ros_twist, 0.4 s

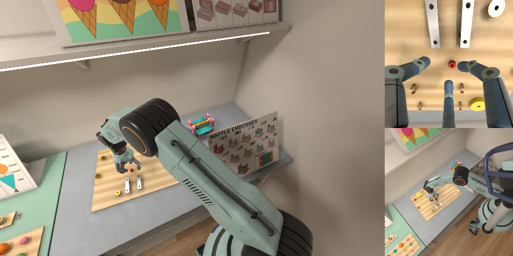R 518 321 65, 0 -1 -100, 58 81 0, 49, tips 0 -45 147, 23 13 147, -23 13 147. Base. Camera 42 178 754, 63 -28 -72, -40 -91 0

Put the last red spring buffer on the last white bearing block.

twist: {linear: {x: 0.001, y: -0.002, z: -0.021}, angular: {x: 0.00, y: 0.00, z: 0.00}}
gripper: {position: 0.049}
thumb: {thumb_x: 0.000, thumb_y: 0.000, thumb_z: 0.000}
index: {index_x: 0.000, index_y: 0.000, index_z: 0.000}
middle: {middle_x: 0.000, middle_y: 0.000, middle_z: 0.000}
cmd_vel: {linear: {x: 0.000, y: 0.000}, angular: {z: 0.000}}
